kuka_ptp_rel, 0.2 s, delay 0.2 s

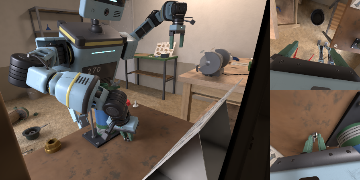R joints 115 39 -111 81 -62 62 100, 542 -190 19, -14 37 -92, -93 -37 -1, 18. L joints -2 132 42 99 127 -91 34, 455 335 349, 0 0 -100, 0 -100 0, 110. Torso joints 420. Base. Camera 935 -555 422, -65 68 -34, 73 68 -2

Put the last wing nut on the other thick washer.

R: PTP_REL {A1 3.25, A2 -0.19, A3 2.09, A4 -0.23, A5 1.69, A6 7.23, A7 -5.68}
R: GRIP(8.7)
